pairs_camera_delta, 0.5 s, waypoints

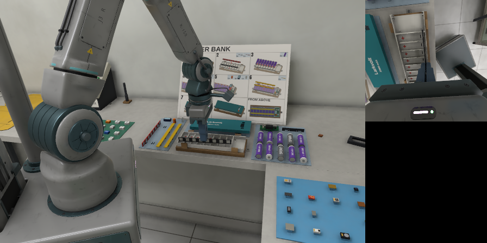R 68 48 875, 12 89 45, -29 46 -84, 2. Base. Camera 501, -8 -89 -46

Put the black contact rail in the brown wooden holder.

position x=-2 y=+5 z=+2 rotation rx=+0.0 ry=-0.1 rz=+0.0 grip=-2 | base forward=+0 left=+0 turn_left=+0.0
